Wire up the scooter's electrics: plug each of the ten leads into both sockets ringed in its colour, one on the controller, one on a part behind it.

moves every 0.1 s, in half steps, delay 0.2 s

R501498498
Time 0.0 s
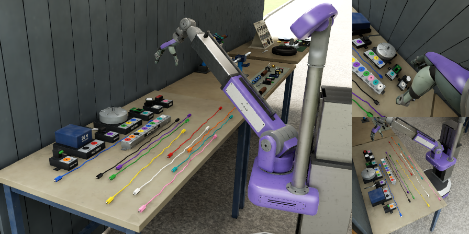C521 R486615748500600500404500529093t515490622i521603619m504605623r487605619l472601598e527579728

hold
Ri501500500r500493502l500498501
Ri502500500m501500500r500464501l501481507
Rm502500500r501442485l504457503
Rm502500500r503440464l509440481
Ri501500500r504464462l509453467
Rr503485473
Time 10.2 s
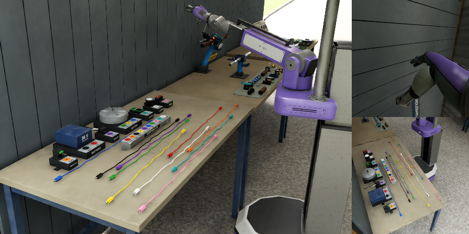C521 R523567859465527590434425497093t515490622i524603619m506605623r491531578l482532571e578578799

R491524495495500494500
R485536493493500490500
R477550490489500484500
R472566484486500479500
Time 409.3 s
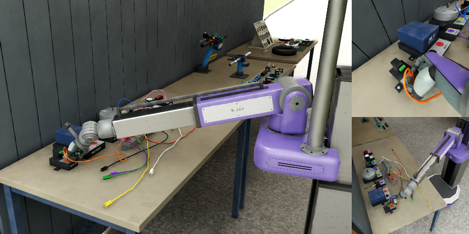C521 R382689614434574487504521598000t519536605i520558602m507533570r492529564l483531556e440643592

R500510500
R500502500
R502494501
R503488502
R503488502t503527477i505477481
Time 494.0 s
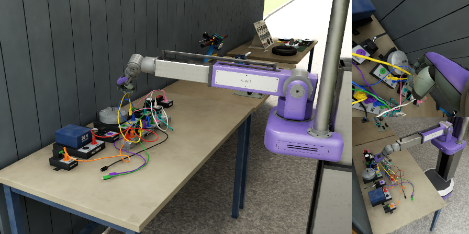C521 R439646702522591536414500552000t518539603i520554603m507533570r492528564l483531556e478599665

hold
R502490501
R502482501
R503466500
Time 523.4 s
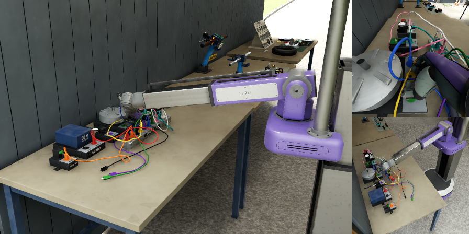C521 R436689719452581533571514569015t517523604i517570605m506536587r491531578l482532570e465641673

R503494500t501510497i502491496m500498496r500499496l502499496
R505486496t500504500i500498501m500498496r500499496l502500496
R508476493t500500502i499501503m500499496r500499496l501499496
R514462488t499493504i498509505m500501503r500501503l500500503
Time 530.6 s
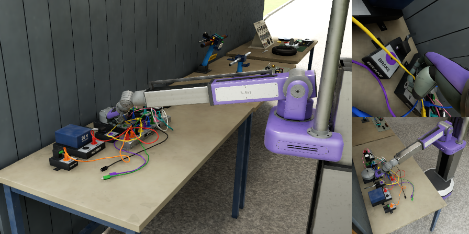C521 R424689700517591539408500540000t518538604i519554603m507536585r491531577l482532569e467637666

R503486500m500498496r500499496l501499496
R503472500m500499496r500499496l501499496
R506454499m500499496r500499496l501499496
R512436501m500499496r500499496
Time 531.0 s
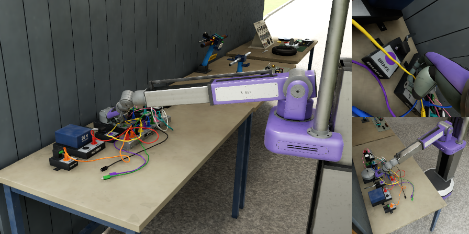C521 R425688700517591539408500540000t518539603i520553603m507533580r492530572l483531563e467636665

R521422506m500499496r500499496l500500498
R530418513m500499496r500500496l500501498
R540418520m500500497r500500496
R545418524m500500497
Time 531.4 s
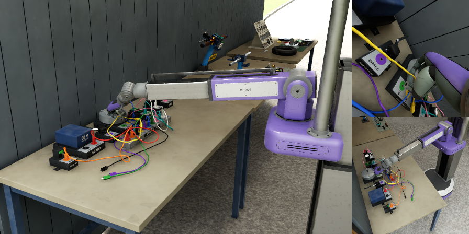C521 R426676700516591539408500539000t518539603i520553603m507532575r492529568l484530559e469626666

R544418521m500501498r500500497
R542414514m500501498
R535414507
R526418500
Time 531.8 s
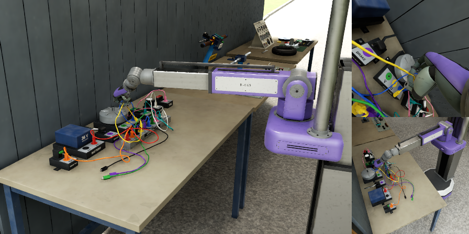C521 R435659704516591539408500539000t518539603i520553603m507532571r492529565l483531557e477611669

R519430495
R513446493
R509464495
R504480498
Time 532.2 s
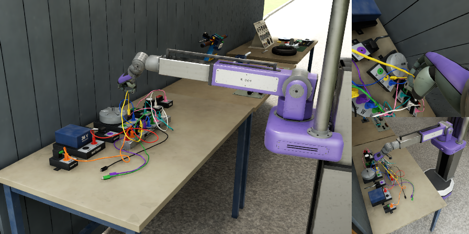C521 R440643705516591539408500539000t518539603i520554603m507533570r492529565l483531557e483597669

R503490500
hold
hold
hold
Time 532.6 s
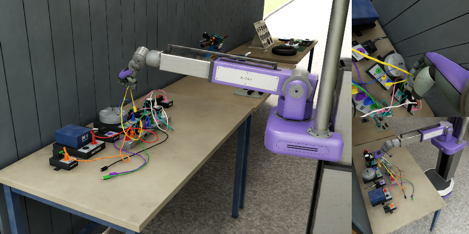C521 R441638704517591539408500540000t518539603i520553603m507533570r492529565l483531557e484593669

hold
hold
hold
hold
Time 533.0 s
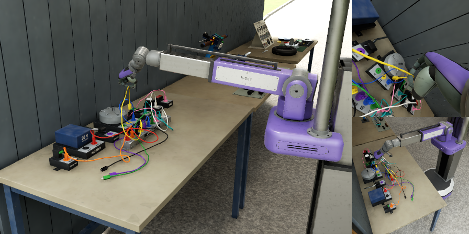C521 R441638704517591539408500540000t518539603i520554603m507533570r492529565l483531557e484593668

hold
hold
hold
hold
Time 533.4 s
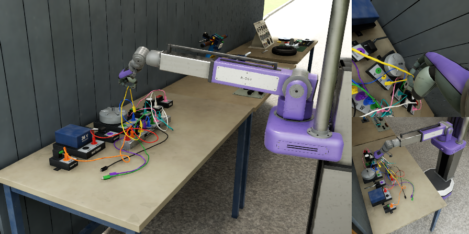C521 R441638704517591539408500540000t518539603i520553603m507533570r492529565l483531557e484593668

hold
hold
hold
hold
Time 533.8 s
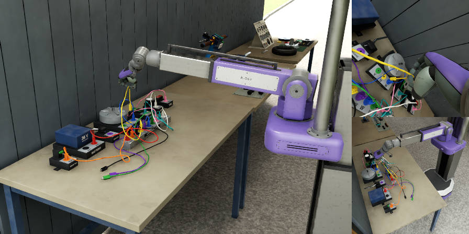C521 R441638704517591539408500540000t518539603i520554603m507533570r492529565l483531557e484593668

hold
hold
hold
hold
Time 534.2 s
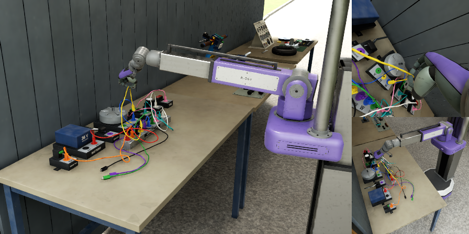C521 R441638704517591539408500540000t518539603i520554603m507533570r492529565l483531557e484593668

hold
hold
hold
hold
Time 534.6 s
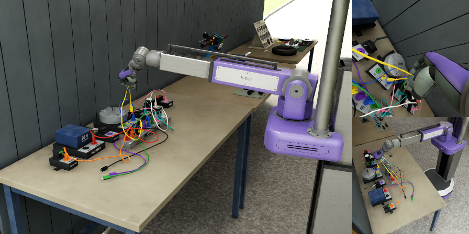C521 R441638704517591539408500540000t518539603i520554603m507533570r492529565l483531557e484593668

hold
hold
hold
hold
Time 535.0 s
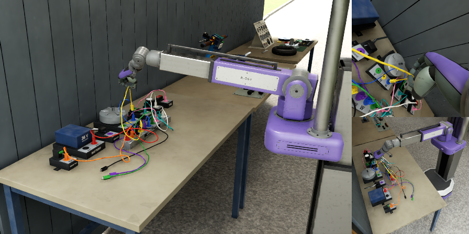C521 R441638704517591539408500540000t518539603i520554603m507533570r492529565l483531557e484593668

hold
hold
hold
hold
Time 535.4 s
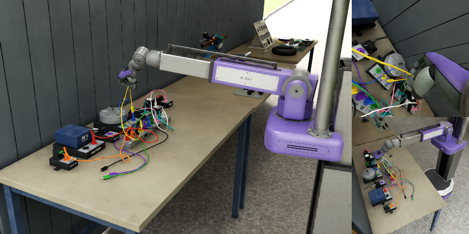C521 R441638704517591539408500540000t518539603i520553603m507533570r492529565l483531557e484593668

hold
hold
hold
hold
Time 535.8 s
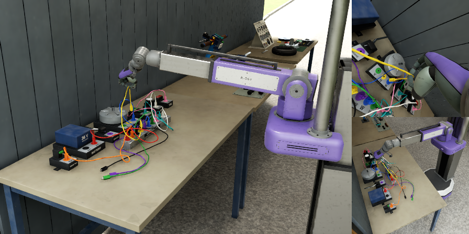C521 R441638704517591539408500540000t518539603i520554603m507533570r492529565l483531557e484593668

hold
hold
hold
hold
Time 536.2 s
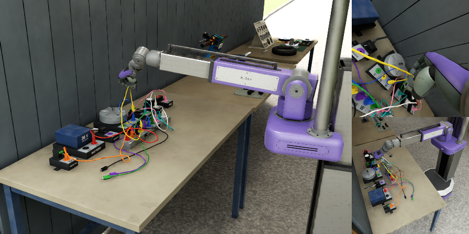C521 R441638704517591539408500540000t518539603i520554603m507533570r492529565l483531557e484593668

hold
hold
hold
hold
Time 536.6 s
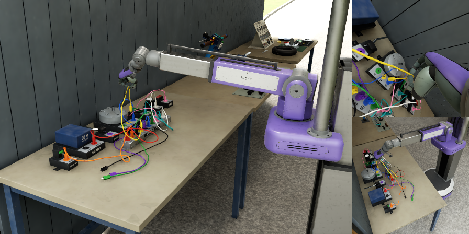C521 R441638704517591539408500540000t518539603i520554603m507533570r492529565l483531557e484593668

R504492501
R504484501
R503468500
R501458498500498500500
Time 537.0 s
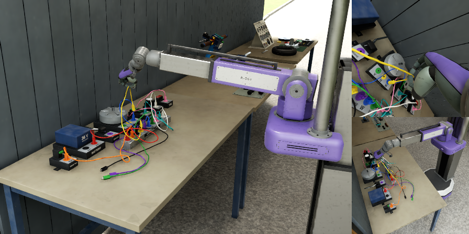C521 R441638704517591539408500540000t518539603i520554603m507533570r492529565l483531557e484593668

R503456492500494500500
R508462483500490500500
R509476472500482500500
R512488461502476501500
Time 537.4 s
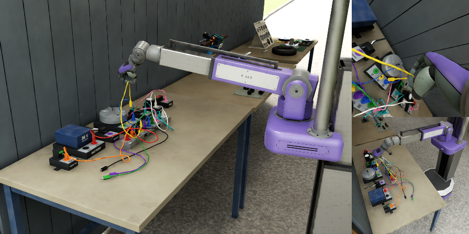C521 R441631703516591539407500538000t518539603i520554603m507533570r492529565l483531557e484587668

R515500451500468503500
R518506441500462503500
R520508427500454503500
R523510417502448504500
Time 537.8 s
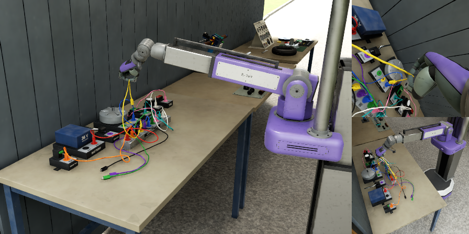C521 R443628696508590542402499522000t518539603i520554603m507533570r492529565l483531557e490585664

R525512411502442504500
R525512405500438503500
R526512401500436503500
R526512401500438503500
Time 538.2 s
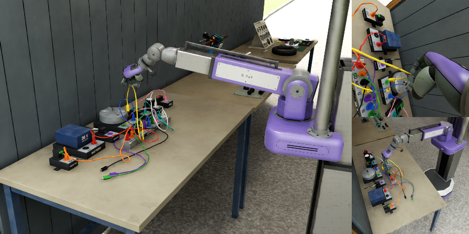C521 R447630679491589544401497485000t518539603i520554603m507533570r492529565l483531557e503588657

R526512401500436503500
R526512401500436503500
R526512401500436503500
R526512401500436503500
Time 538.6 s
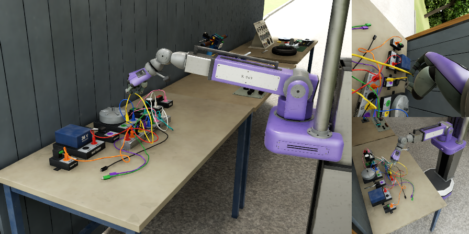C521 R451633658471588537418496443000t518539603i520554603m507533570r492529565l483531557e511591652

R524512403500438503500
R526514401502436501500
R526512401502436501500
R526512401499434502500
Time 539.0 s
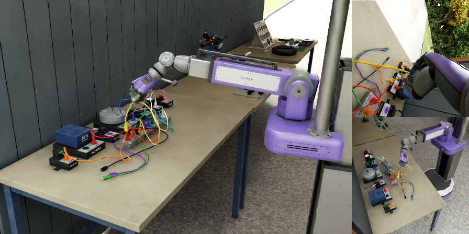C521 R456636637455587521451496413000t518539603i520554603m507533570r492529565l483531557e514594646

R525512398499434502500
R526514401502436501500
R525512405502440501500
R524510413500444500500
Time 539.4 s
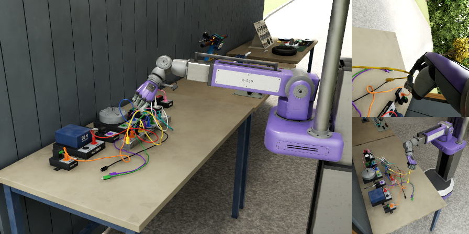C521 R462638615448586500494497400000t518539603i520554603m507533570r492529565l483531557e511596639

R521510423500450500500
R517508435500456500500
R516510447500464500500
R513516457500472500500
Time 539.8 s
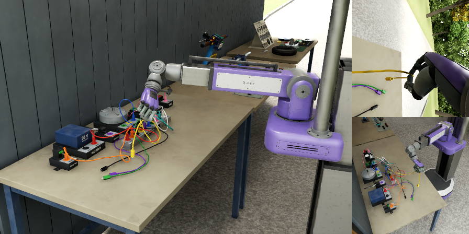C521 R467641596451585481534499406000t518539603i520554603m507533570r492529565l483531557e504598629

R510528470500480500500
R507538480500486500500
R505542491500492500500
R502544497
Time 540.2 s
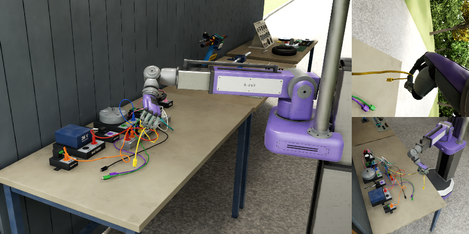C521 R469645586455585472553500415000t518539603i520554603m507533570r492529565l483531557e500601622

R503538502
R505534504
R508534506
R511542509
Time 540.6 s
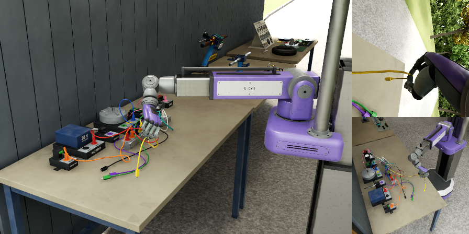C521 R470654585457585470556499417000t519539603i520554603m507533570r492529565l483531557e499609621

R519548515
R527556521
R539558528
R547558534
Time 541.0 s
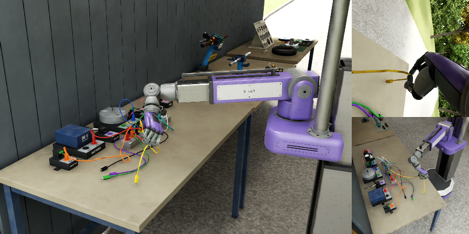C521 R472663586456585470556499417000t519539603i520554603m507533570r492529565l483531557e501617622

R552554537
R554554539
R552556537
R547558534
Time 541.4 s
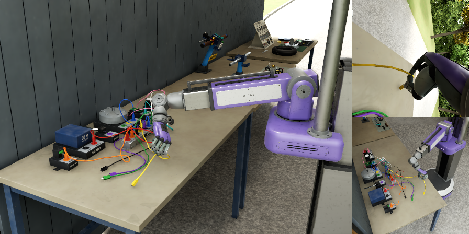C521 R481676593456585470556499417000t519539603i520554603m507533570r492529565l483531557e509627628

R544560531
R539558528
R531550522
R522540517
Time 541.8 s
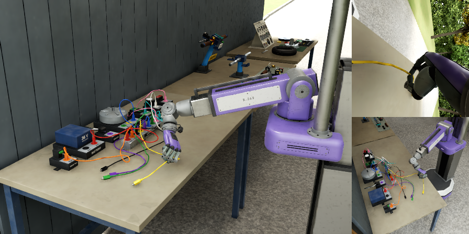C521 R490688600456585470556499417000t519539603i520554603m507533570r492529565l483531557e518637633

R514526511
R510516507
R505506504
hold
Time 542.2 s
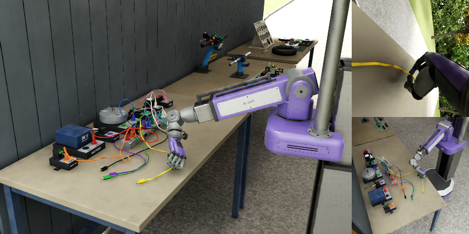C521 R495697604456585470556499417000t519539603i520554603m507533570r492529565l483531557e522644636

R502498501
hold
hold
hold
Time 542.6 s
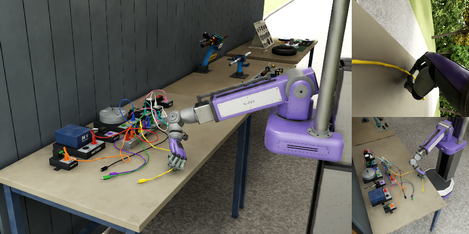C521 R495699604456585470556500417000t519539603i520554603m507533570r492529565l483531557e522645636

hold
hold
hold
hold
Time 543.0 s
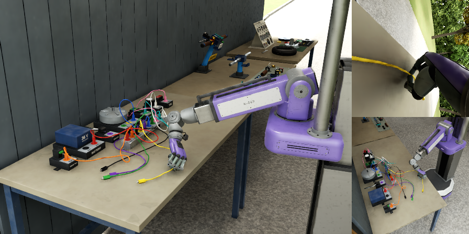C521 R496698604456585470556500417000t519539603i520554603m507533570r492529565l483531557e522645636

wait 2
Rt500507495i502492494m500500502r500500501l500500502
Rt500498499i500503499m500500506r499501505l500500508
Rt499490502i498513502m500501512r499502512l500500510
Rt499488501i498515503m499503512l499501510
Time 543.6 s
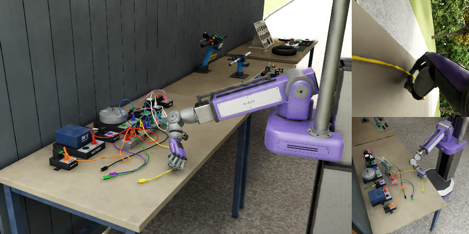C521 R496698604456585470556500417000t518539603i520554603m507532571r492529566l483531558e522645636

Rt499490501i498512502m499503509r500502506
Rt500496500i499505501m500503505l500502504
Rt500499500
Rl500501502
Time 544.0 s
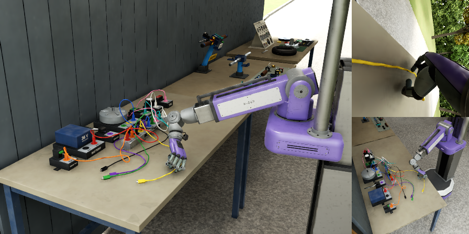C521 R496698604456585470556500417010t517527604i518569605m506535585r491531577l482532568e522645636

R502498501
Rl500500501
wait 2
R502498501
hold
R502492501
R502486501
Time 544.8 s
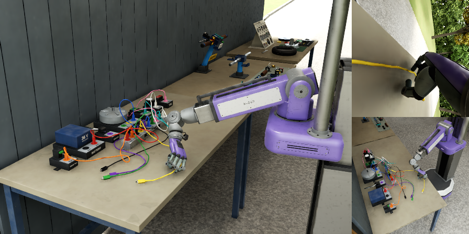C521 R496698604456585470556500417012t517526604i517569606m507536586r492532578l482532570e522645636

R498474499499500502500
R492462494498500503500
R469456478491502511500
R443454459485506519500
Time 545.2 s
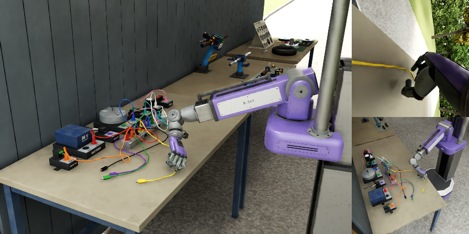C521 R495696604456585470556500417012t517526604i517569606m507536586r492532578l482532570e523643636

R423458443482508524500
R415462437479510527500
R412466437476512527500
R418468442478512526500
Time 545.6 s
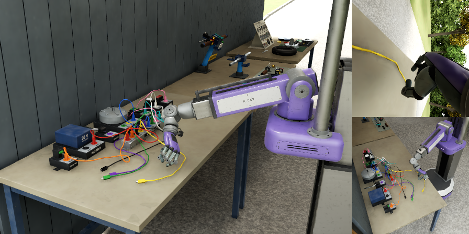C521 R485686596446577465553498415012t517526604i517569606m507536586r492532578l482532570e518638633

R439482455483510519500
R464498475489506514500
R483508489494504508500
R497508498
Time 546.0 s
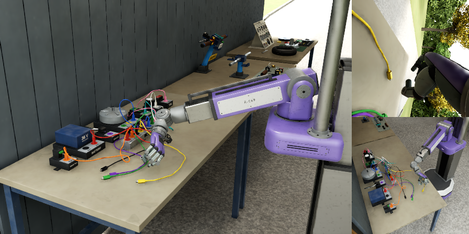C521 R468680583433562460547494412012t517526604i517569606m507536586r492532578l482532570e510640626

R502506501
hold
hold
hold
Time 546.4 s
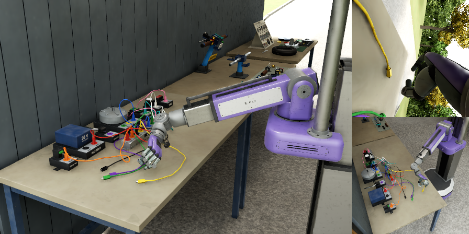C521 R466682581430559459546493411012t517526604i517569606m507536586r492532578l482532570e510643625

R500508500500508500500t500503500i500497499
R500520500500516500500t500502500i500498499
R500530497499528502500t500505499i501494498m500499498r500499497l501499498
R498538496499536502500t500501500i500498500m499500501r499500500l500500501
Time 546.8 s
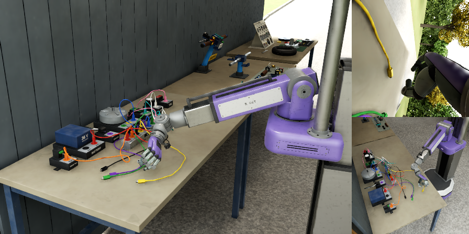C521 R465684581429559462542493410010t517528604i517568605m507536586r492532578l482532570e510644625

R500544497500534500500t500502499i500497499m499500500r500500499l500500501
R502544501500524500500t501506497i501493497m500499497r500499497l501500498
R502540501500514500500t500500501i500500501m500500501r500500501l501500501
R503534500r500500501
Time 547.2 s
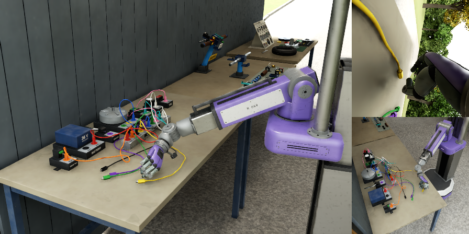C521 R464692581422558478521493403004t517531603i518564604m506536586r491531577l482532570e518651620

R502526501i499504502l500501502
R502516501
Rt501499500
hold
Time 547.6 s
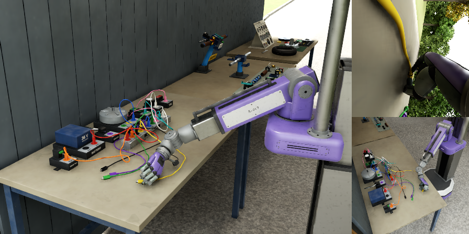C521 R464699581421558482517493402004t516531603i518565605m506536587r491531578l482532570e520657618

Rt503498501
Rt504498501
Rt503500502i500499500
Rt503504501i501496499
Rt502504501
Ri500495500
Rt502503500i500496499
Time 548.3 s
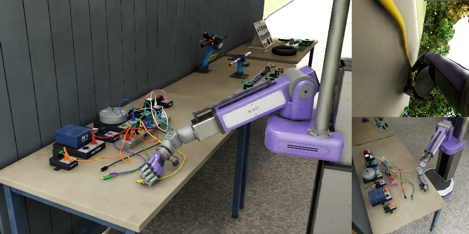C521 R465699581421559482517493402004t515531603i518564605m506536587r491531578l482532570e519657618

Rt502499500i500499500
R499502502t502501499i500497498m500500499r500500499l501500500
Rt503504498i501495497m500499496r500499496l501499497
Rt503506498i502493497m500498496l502499496
Ri501493497m500498496r500499496l502499496
Rt502506498i501492497m500498496r500499496l502499496
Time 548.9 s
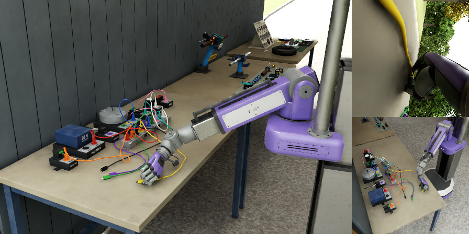C521 R465699581421559482517493402000t516534603i518562604m506536585r492531577l482532569e519657618

R500500503m500498496r500499496l501499496
Rm500499496r500499496l501499496
Rm501499496r500499496l501499496
Rm501499496r500499496
